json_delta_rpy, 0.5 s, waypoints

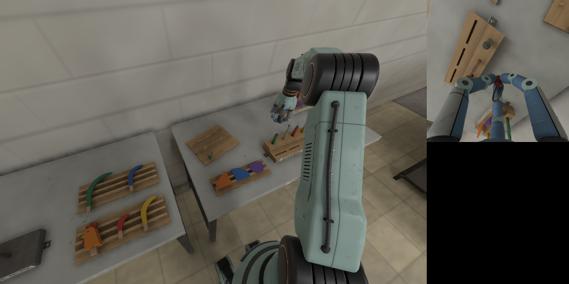R 478 -367 162, 0 0 -100, 100 6 0, 9, tips 0 -12 146, 11 7 146, -10 6 146. Base. Camera 43 179 720, 59 -26 -76, -40 -91 0

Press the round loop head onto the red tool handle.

{"arm": {"position": {"x": -46.1, "y": -89.7, "z": 11.5}, "rotation": {"roll": -0.1, "pitch": 0.1, "yaw": -2.8}, "grip": 0.00, "thumb": {"thumb_x": 0.0, "thumb_y": 12.6, "thumb_z": -6.9}, "index": {"index_x": -18.4, "index_y": -10.5, "index_z": -11.3}, "middle": {"middle_x": 19.0, "middle_y": -9.0, "middle_z": -12.0}}, "base": {"forward": -0.1, "left": 0.1, "turn_left": 0.0}}
